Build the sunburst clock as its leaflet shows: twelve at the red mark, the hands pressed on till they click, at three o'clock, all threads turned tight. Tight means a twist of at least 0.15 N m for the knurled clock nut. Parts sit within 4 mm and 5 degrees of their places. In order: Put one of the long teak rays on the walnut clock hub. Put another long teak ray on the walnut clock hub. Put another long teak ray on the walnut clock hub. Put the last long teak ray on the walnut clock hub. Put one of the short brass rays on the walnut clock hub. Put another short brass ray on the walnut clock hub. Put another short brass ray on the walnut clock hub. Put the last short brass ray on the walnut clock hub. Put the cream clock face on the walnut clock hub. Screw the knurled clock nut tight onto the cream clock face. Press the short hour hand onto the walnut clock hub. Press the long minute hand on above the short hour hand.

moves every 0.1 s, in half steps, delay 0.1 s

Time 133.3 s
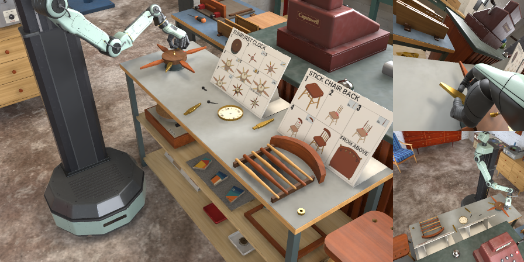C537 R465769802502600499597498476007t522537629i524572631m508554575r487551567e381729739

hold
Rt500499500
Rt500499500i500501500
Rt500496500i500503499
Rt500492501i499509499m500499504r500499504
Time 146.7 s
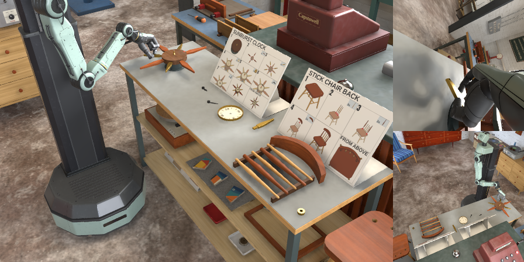C537 R431768783551585489523499597007t522537629i524573631m508554575r487551567e350753699

R510498497
R510500497
R510500497
R508498497
R508498499
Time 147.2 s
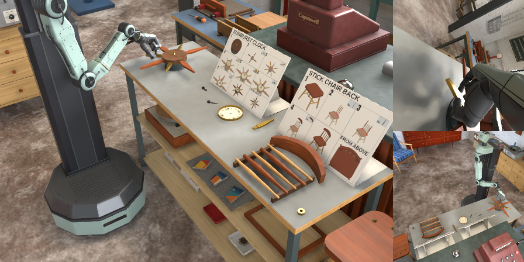C537 R434768783551585489523499597007t522537629i524573631m508554575r487551567e350753700

R508500499
R506500497t500507497
Rt500509497i502492496
R504500498t500510496i502491495
Rt500511496i502490495
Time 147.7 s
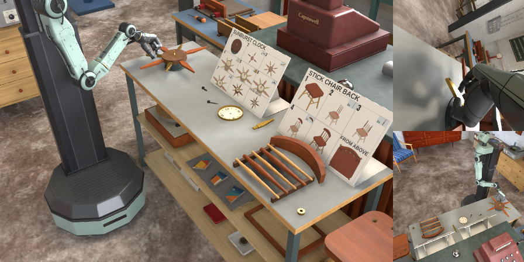C537 R435768783551585489523499597007t523537629i524573631m508554575r487551567e351753700

Rt500512495i502488494
R500500500t499513495
hold
Ri502488493
hold
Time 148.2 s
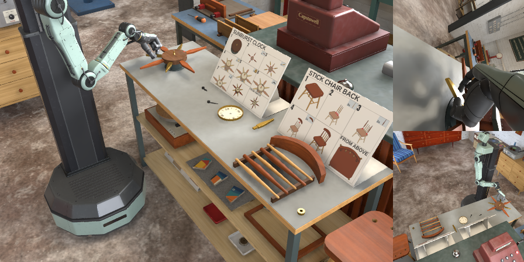C537 R435768783551585489523499597007t523538629i524573631m508554575r487551567e351753700

R500500500
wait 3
Rt500509496i501491495
Rt500503499i500497499
Rt500499500i500501500
hold
Rt500498500i500501500
